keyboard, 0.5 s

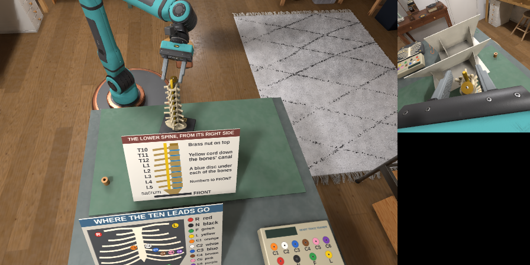R -71 614 612, -16 52 -84, -98 0 18, 50. Base. Camera 989, 3 84 53, 100 -4 0

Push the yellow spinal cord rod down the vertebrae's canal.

> d11 r48 w63
